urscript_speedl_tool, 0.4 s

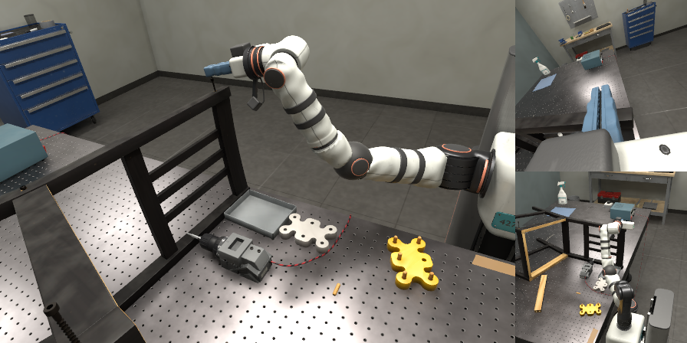R -134 248 798, -87 20 45, 46 3 89, 3. Camera 627, -5 56 82, 100 10 0

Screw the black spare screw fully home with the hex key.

speedl(in_tool([0.015, 0.003, 0.003, 1.18, -0.01, -0.06]), a=5)
rq_move(255)
